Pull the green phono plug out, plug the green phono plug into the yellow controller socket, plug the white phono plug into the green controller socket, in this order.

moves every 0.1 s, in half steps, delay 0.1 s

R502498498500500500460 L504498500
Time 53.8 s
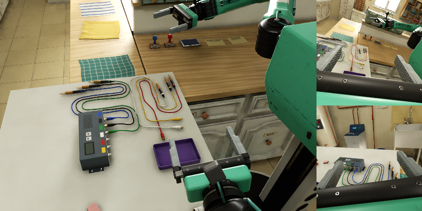C543 R506615491414507449449490585110e639600553 L525605342486506599598484515110e592673287

R487500485500502500460
R463506465498504498460
R438514442498506496460
R424522423497508492462 L500500498
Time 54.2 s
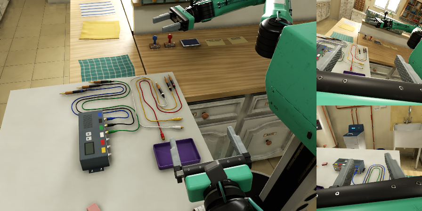C543 R499616485413508451451492587040e627608557 L525605342486506599598484515110e592673287

R425528411497510488500
R433534406499512486500
R442540403500512482500e328516492
R448546400502512478500
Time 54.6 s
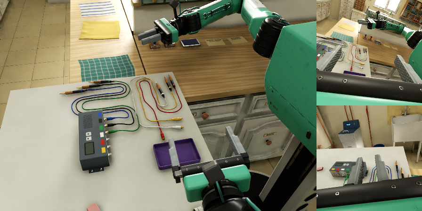C543 R485623468411514457456498590024e602617560 L525605342486506599598484515110e592673287

R454554400505512471500 L504498500
R462562399507512467500
R468566401509510465500
R475568402510510461500
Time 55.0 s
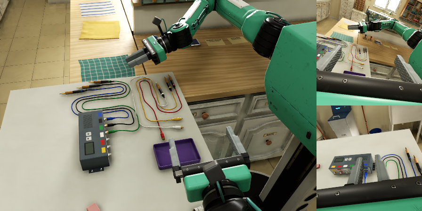C543 R475635447413534465464503593024e566612553 L525605342486506599598484515110e592673287

R481574405514510458500e354460402
R487578407516510456500e365462386 L504498498
R489582411516510456500e380470381
R492588416518510456500e396482381
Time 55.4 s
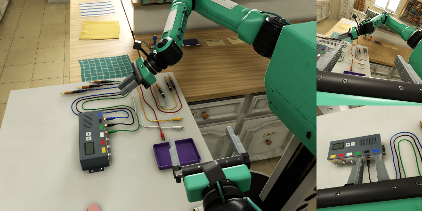C543 R470652427426563475472504596024e535604533 L525605342486506599598484515110e592673287

R492588433517506464500e419496393
R491584453512504475500e444510417
R494560475507502485500
R497524490
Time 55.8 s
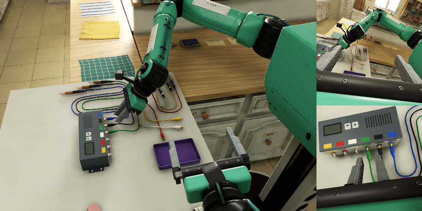C543 R468672414443581486477500597024e517603509 L525605341486506599598484515110e592673286

hold
hold
hold
R502498500
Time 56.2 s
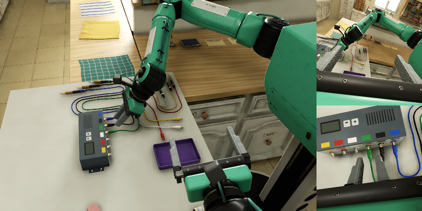C543 R467672413443581486476500597024e516603509 L525605342486506599598484515110e592673286

hold
R504496500
hold
hold
hold
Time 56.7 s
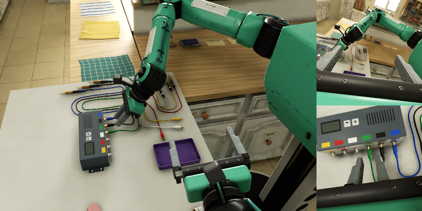C543 R468672413443581486476500597024e516603509 L525605342486506599598484515110e592673286

R490528497
R477556492
R473566493
R477554494
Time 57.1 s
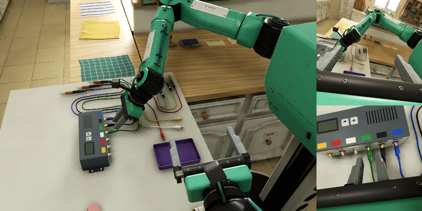C543 R464680412443581486476500597024e514607506 L525605342486506599598484515110e592673286

R488534497
R496514498
hold
R502498500500498500500
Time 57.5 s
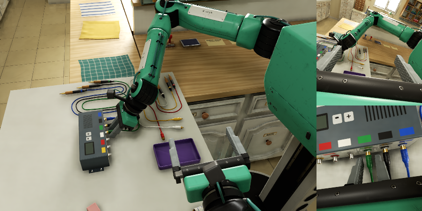C543 R461686412443581486477500597024e514610504 L525605342486506599598484515110e592673286

R502498500500498500476
hold
hold
hold
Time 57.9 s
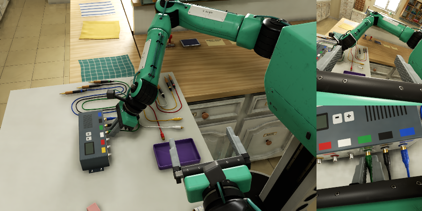C543 R461686412443581486476500597011e514610505 L525605342486506599598484515110e592673286

hold
hold
hold
R508498501
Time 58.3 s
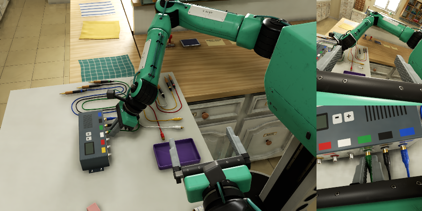C543 R461686412443581486476500597011e514610505 L525605342486506599598484515110e592673286

R516498502
R525498506
R534498501
R544498478
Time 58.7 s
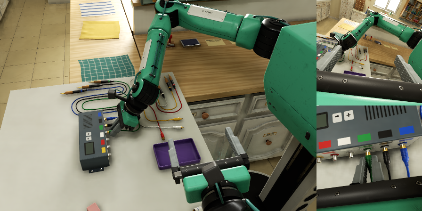C543 R463686412443581486476500597011e514610506 L525605341486506599598484515110e592673286

R543498448e477498450
R537498420
R527498407
R514498412
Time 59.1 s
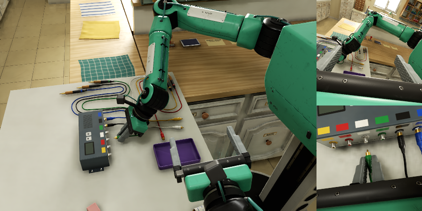C543 R471686400443581486476500597011e509610493 L525605342486506599598484515110e592673287

R501496430
R498494460
hold
hold
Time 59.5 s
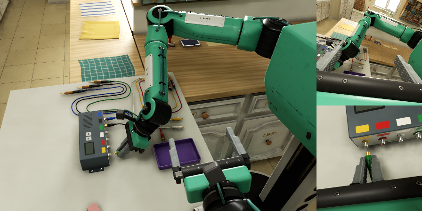C543 R472686388443581486476500597011e506611484 L525605341486506599598484515110e592673287

hold
hold
hold
hold
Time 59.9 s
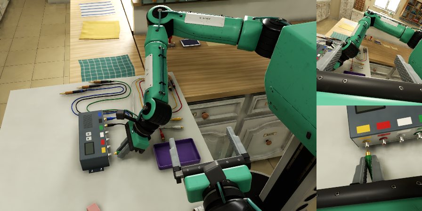C543 R472686388443581486476500597011e506611484 L525605341486506599598484515110e592673287

R502498500
hold
hold
hold
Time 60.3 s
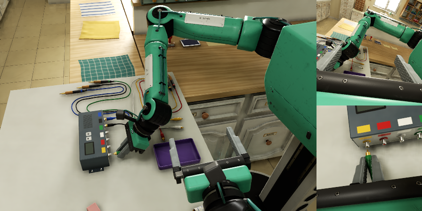C543 R472686388443581486476500597011e506611484 L525605341486506599598484515110e592673287

hold
hold
R498500502
R496502502
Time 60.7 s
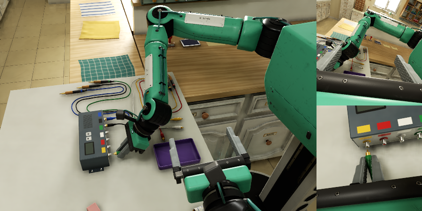C543 R472686388443581486476500597011e506611484 L525605341486506599598484515110e592673287

R492500501
R490498499
R488498497
R485498495
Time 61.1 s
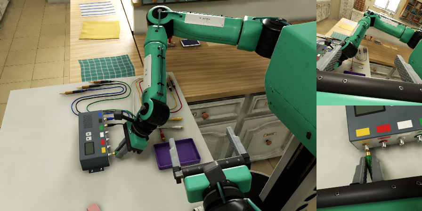C543 R470686388444581486475500597011e506611484 L525605341486506599598484515110e592673287

R482498496
R480498496
R480498496
hold
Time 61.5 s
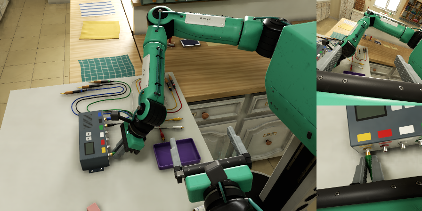C543 R468686387444582486475500597011e506611483 L525605342486506599598484515110e592673287

R496498500
R502498502
R504498502
hold
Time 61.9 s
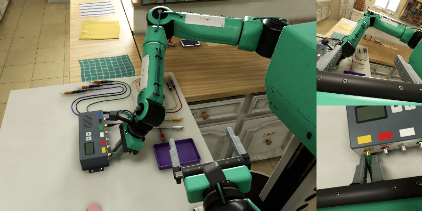C543 R467686387444581486476500597011e506612483 L525605341486506599598484515110e592673287

hold
R502498502
hold
R504498504
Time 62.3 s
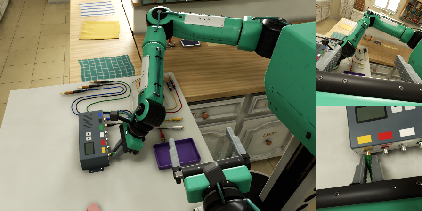C543 R467686387443581486476500597011e506612483 L525605341486506599598484515110e592673286

hold
hold
hold
R502498504500502500515
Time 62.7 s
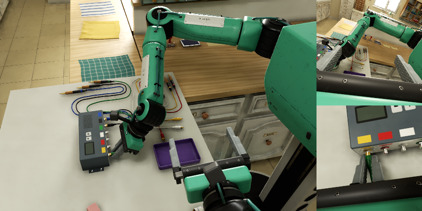C543 R467686387443581485475500597011e506612483 L525605341486506599598484515110e592673286

R504494504
R515470509500504500500
R528448515500512500500
R535444525502538500500e497468490
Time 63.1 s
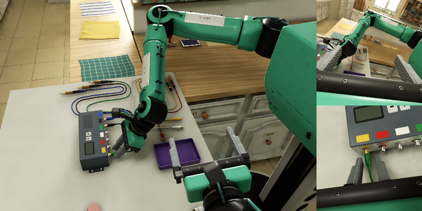C543 R470681389443581488480501598026e506609485 L525605342486506599598484515110e592673287

R537454533502562498500
R537464535500574498500
R538474537500578496500
R538478537500578496500
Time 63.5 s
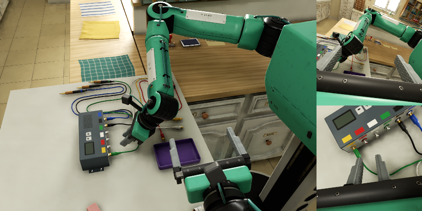C543 R478673396446583515528501596026e505606478 L525605341486506599598484515110e592673287

R540480536500578498500e494502460
R539482534500578498500e495488468
R539484534498578498500e499464468 Le496502500
R539486532498578498500e501444472
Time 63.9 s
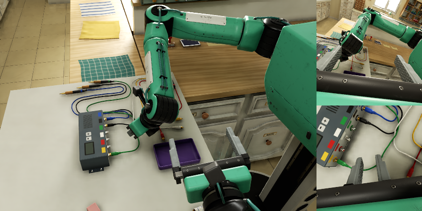C543 R484670403461584538570500572026e504606474 L525605341486506599598484515110e592673287

R541490534498576498500e506438477
R539486530496576498500e508432481
R541490530496578498500e508454495
R541492528496578500500e503488512
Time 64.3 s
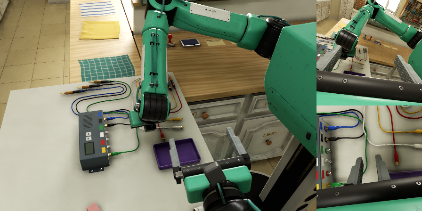C543 R493668409487585550597500524026e505593470 L525605341486506599598484515110e592673286

R541496528496576500500e503506528
R541498526496576500500e504510538
R541498524496576500500e504514544
R541498524496576502500e507512554
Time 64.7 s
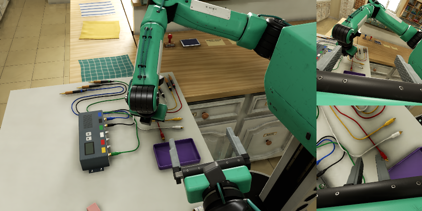C543 R502668415519587546592500462026e507592478 L525605341486506599598484515110e592673286

R541500524496576502500e512508559
R541502524496576502500
R541504524496576502500
R541506524498576504500
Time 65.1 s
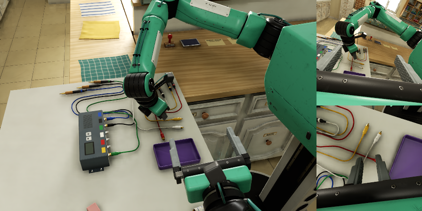C543 R510668420538589527558500419026e510594492 L525605341486506599598484515110e592673286

R539510524498576504500
R536518523498576504500
R532524521498570502500
R521516512500544502500
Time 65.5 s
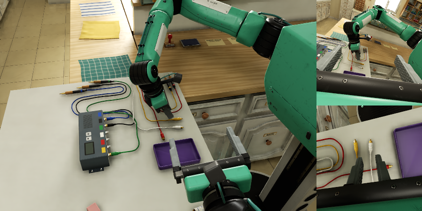C543 R517672425544590503508500400026e517598509 L525605342486506599598484515110e592673286

R509506505500516500500
hold
R502498498
hold
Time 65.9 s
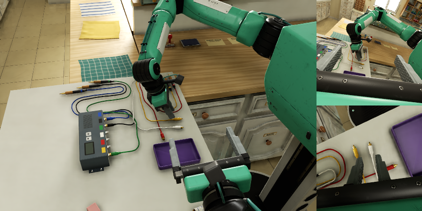C543 R518673426544590500500500400026e518599512 L525605341486506599598484515110e592673286

hold
hold
R502498498
hold
hold
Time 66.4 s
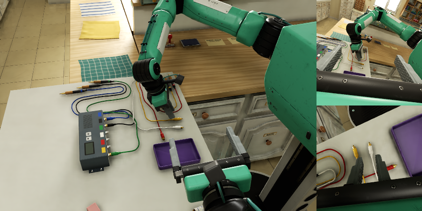C543 R518673425544590500501500400026e518598511 L525605342486506599598484515110e592673287

hold
R524534500500498502500
R542570498500496502500
R544580498500496500500
R532568499
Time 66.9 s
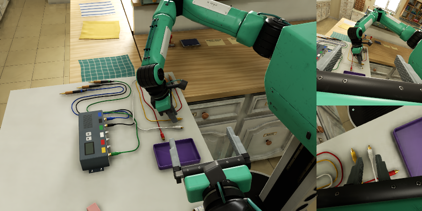C543 R523682425544590501502500400026e517604510 L525605342486506599598484515110e592673286

R518546500500498500500
R508526501e493506489
Re495498490
R502502500
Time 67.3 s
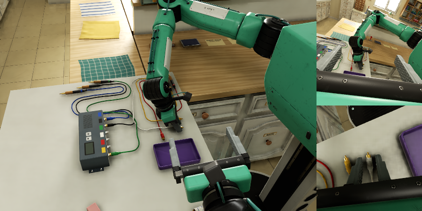C543 R526691425544590502503500400025e516606509 L525605342486506599598484515110e592673287

hold
hold
R502502500500500500475
hold
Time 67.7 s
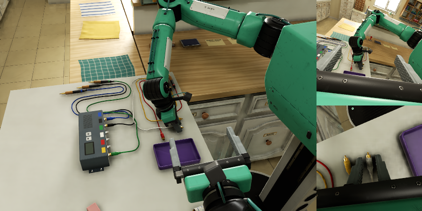C543 R526691425544590501503500400024e516606509 L525605342486506599598484515110e592673287

hold
hold
hold
hold
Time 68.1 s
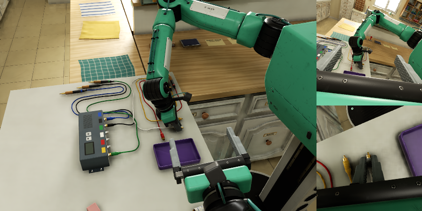C543 R526691425544590501504499400011e516606509 L525605341486506599598484515110e592673287

hold
R498476504502488500500
R492454505502472500500
R484444502500450500500
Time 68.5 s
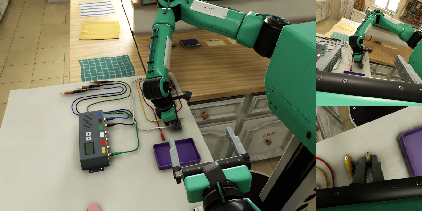C543 R525687425544590506513500401011e515604508 L525605342486506599598484515110e592673287

R478452502500436500500
R470460501500428500500e479472448
R464468501502426500500
R462474500502426500500
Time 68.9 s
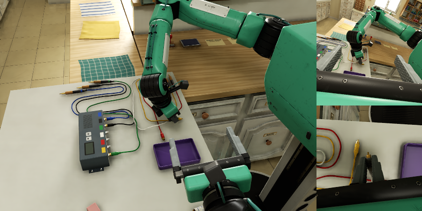C543 R519679426536590526559500419011e512599499 L525605341486506599598484515110e591674286

R460480498500428500500
R460484500500428500500
R458486498500426500500e488486463
R457490496500426500500e491484467
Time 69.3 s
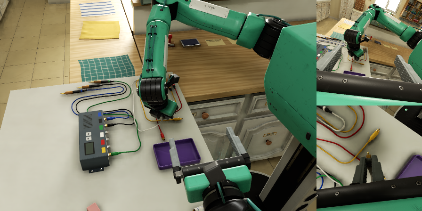C543 R510675425518590540592499461011e509596491 L525605342486506599598484515110e592673286

R457494494500426500500e493488473
R457496494500426500500e496492482
R457496494500426500500e499490488
R459498494500426500500e502488496
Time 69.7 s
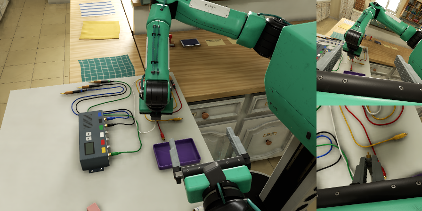C543 R500674424494590544599499514011e508593487 L525605341486506599598484515110e592673287

R459498492500426500500
R459500490500428500500
R457502488500428500500
R459504488498426500500
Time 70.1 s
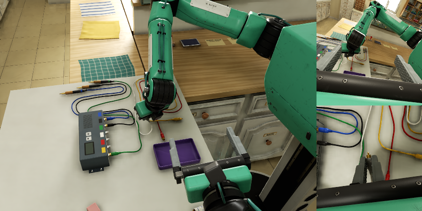C543 R491675422473590535578499563011e509592489 L525605341486506599598484515110e592673286

R458504486498426500500e509498527
R460506486500426500500e511494527
R460508486500426500500
R458512484500426498500
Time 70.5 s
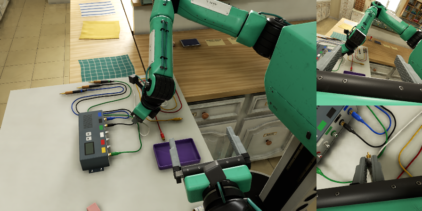C543 R482677418459590515534499594011e512592496 L525605341486506599598484515110e592673286

R456512484500428498500
R456518484498428500500e511510531
R454522482498432500500
R450526485498458500500
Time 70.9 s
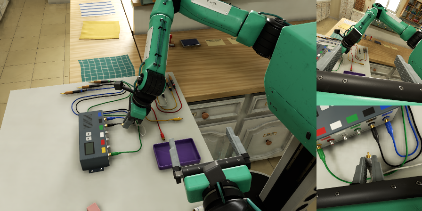C543 R472680415457590493483500599011e514594502 L525605342486506599598484515110e592673286

R452528486500484500500
R469518491
hold
hold
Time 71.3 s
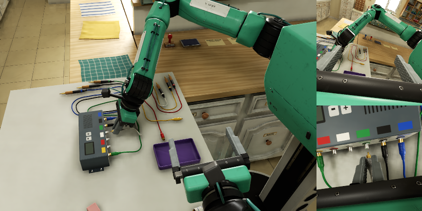C543 R465685413458590490476500597011e513596500 L525605341486506599598484515110e592673287

hold
hold
R498500498
R494500497
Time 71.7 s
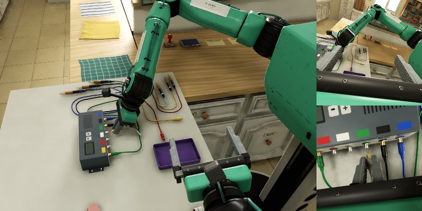C543 R465684413458590490476500597011e512596500 L525605342486506599598484515110e592673287

R491500495
R492498497
R490498497
R485498495
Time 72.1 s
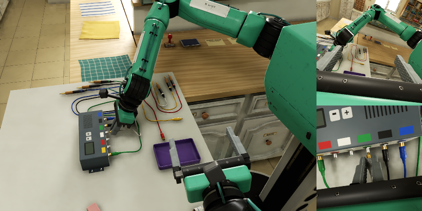C543 R463684412458590490476500597011e512597498 L525605341486506599598484515110e592673286

R482500496
R480500496
R480500496
hold
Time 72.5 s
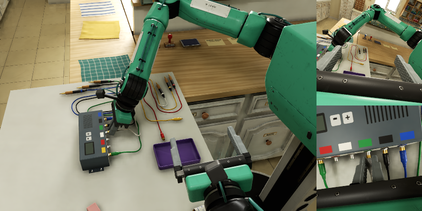C543 R461685412459591490476500597011e511597497 L526605342486506599598484515110e592673287

R490500499
R502498502 L500500500
R504498502
hold
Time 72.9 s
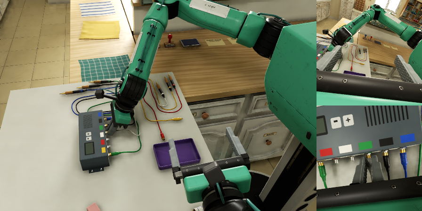C543 R460685411458590490476500597011e511597497 L525605341486506599598484515110e592673286

R504498500
L504498500
hold
L502498500
R502498500500500500513
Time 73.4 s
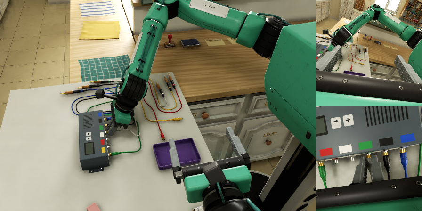C543 R460685411457590490476500597011e511597498 L525605341486506599598484515110e592673286

hold
R504482502
R512450503e509472511
R525416506e516458519
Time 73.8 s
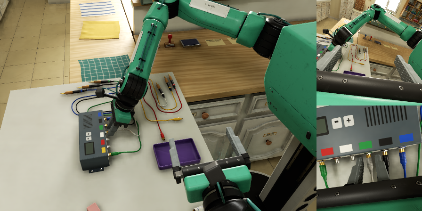C543 R461680412458590490476500597024e512595499 L525605342486506599598484515110e592673286

R535392507e523452526
R541390508500500500536e525454528
R541400508e525460526
R531428507e518470516
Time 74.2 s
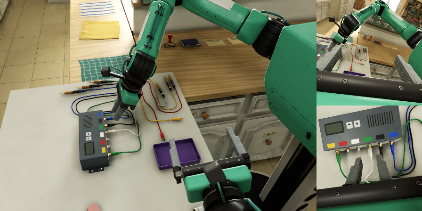C543 R468661413457590489476500597040e517587504 L525605342486506599598484515110e592673286

R517466504e507488505
hold
hold
R502498500
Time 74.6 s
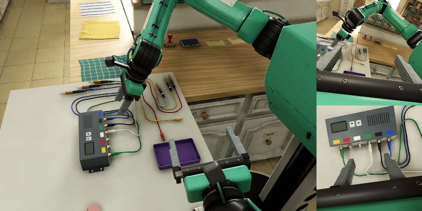C543 R471655414457590490476500597060e519583507 L525605341486506599598484515110e592673287

hold
hold
hold
hold
